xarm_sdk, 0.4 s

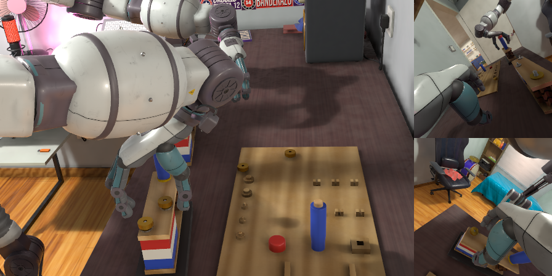R 543 -343 142, -1 0 -100, -100 6 1, 77, tips 21 9 154, 34 107 155, 9 106 154. L 725 206 99, 8 -42 -90, -15 89 -43, 60, tips 21 -18 153, 30 -98 154, 6 -99 154. Base. Camera 666 -1069 634, -2 89 -46, 100 -2 -10
right.set_servo_cartesian([542.8, -343.5, 142.2, 179.7, -0.2, -93.4])
right.set_gripper_position(547)
right.move_thumb(21.4, 9.4, 153.5)
right.move_index(33.6, 106.5, 154.9)
right.move_middle(8.7, 106.3, 154.4)
left.set_servo_cartesian([725.4, 206.5, 99.2, -154.6, 0.1, -170.1])
left.set_gripper_position(432)
left.move_thumb(21.3, -17.5, 153.4)
left.move_index(29.8, -98.2, 154.5)
left.move_middle(6.0, -98.7, 154.5)
base.move(0.0, 0.0, 0.0)

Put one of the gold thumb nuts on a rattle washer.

right.set_servo_cartesian([543.0, -341.2, 125.5, 179.7, -0.2, -93.4])
right.set_gripper_position(550)
right.move_thumb(21.6, 8.9, 153.0)
right.move_middle(9.2, 106.3, 154.5)
left.set_servo_cartesian([725.2, 206.6, 99.3, -154.6, 0.1, -170.1])
left.set_gripper_position(430)
left.move_thumb(21.3, -17.4, 153.4)
left.move_index(29.8, -98.5, 154.5)
left.move_middle(6.0, -98.2, 154.5)
base.move(0.2, 0.0, 0.0)
